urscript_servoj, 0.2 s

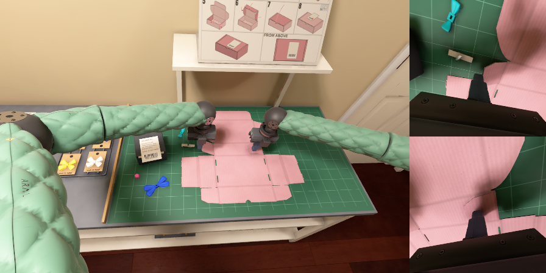R joints 58 35 -84 93 67 -73 58, 754 -90 21, 0 13 -99, 1 -99 -13, 0. L joints 73 39 -101 97 72 -71 63, 749 165 50, 0 1 -100, 1 -100 -1, 0. Torso joints 790. Base. Camera 249 223 796, 59 -9 -80, -5 -100 7
servoj([1.0171, 0.6081, -1.4576, 1.6272, 1.1667, -1.2737, 1.0133]) # right
rq_move(255) # right
servoj([1.2728, 0.6839, -1.7673, 1.6937, 1.2616, -1.2350, 1.1017]) # left
rq_move(255) # left
set_torso([0.790])
set_base([0.000, 0.000, 0.0000])

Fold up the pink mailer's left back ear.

servoj([1.0116, 0.6039, -1.4595, 1.6202, 1.1670, -1.2663, 1.0085]) # right
servoj([1.2840, 0.6608, -1.7553, 1.7037, 1.2763, -1.2489, 1.1226]) # left
set_base([0.000, 0.000, 0.0006])
